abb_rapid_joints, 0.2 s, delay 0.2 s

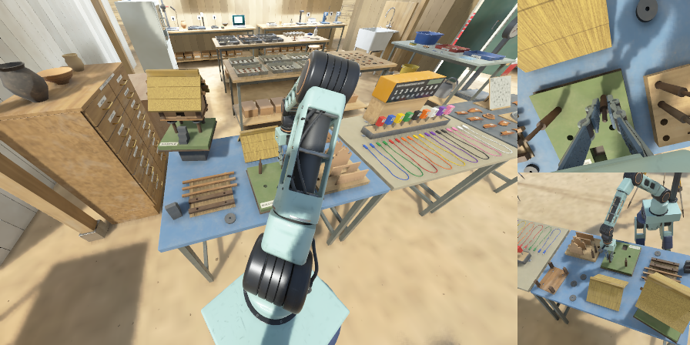R joints 60 44 18 87 -16 51 -13, 406 -417 59, 0 -1 -100, -39 -92 1, 16. Torso joints 340. Base. Head -39 47. Camera -18 85 653, 53 -43 -73, -63 -78 0
MoveAbsJ [60.0,43.6,18.0,87.1,-16.2,51.5,-13.4], vmax, fine, tool0;
g_MoveTo 16.4;
Set_torso [340.3];
Set_base [0.0,0.0,0.0];
Set_head [-38.7,46.7];

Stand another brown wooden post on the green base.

MoveAbsJ [59.8,44.0,17.9,86.6,-16.2,52.1,-13.5], vmax, fine, tool0;
g_MoveTo 28.9;
